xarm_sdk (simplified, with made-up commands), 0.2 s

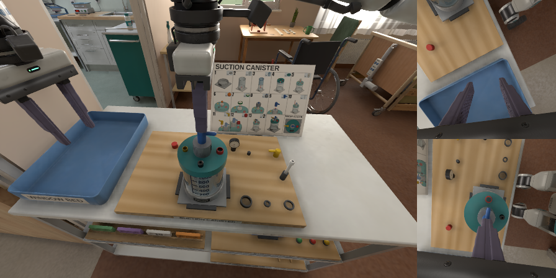R 417 31 281, 0 0 -100, -100 3 0, 0. L 424 341 247, 0 0 -100, -94 35 0, 55. Base. Head 3 45. Camera 151 4 505, 71 3 -71, 5 -100 0
right.set_servo_cartesian([416.7, 31.4, 281.2, -179.8, -0.2, -91.9])
right.set_gripper_position(0)
left.set_servo_cartesian([424.0, 341.3, 246.8, -179.9, 0.0, -110.5])
left.set_gripper_position(365)
base.move(0.0, 0.0, 0.0)
head.move(2.7, 45.0)

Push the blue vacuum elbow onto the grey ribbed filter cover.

right.set_servo_cartesian([416.7, 31.4, 273.2, -179.8, -0.2, -92.0])
left.set_servo_cartesian([424.0, 341.3, 246.7, -179.9, 0.0, -110.5])
head.move(2.5, 44.9)
